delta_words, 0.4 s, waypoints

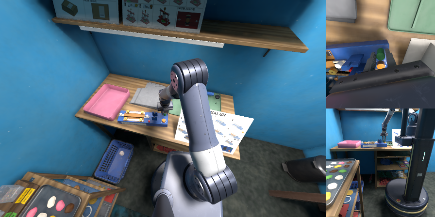R 14 732 449, 0 100 0, 99 0 13, 29. Base. Head 14 56. Camera 1605, 0 83 56, 100 0 0

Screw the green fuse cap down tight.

R away 1 cw 44 close 29
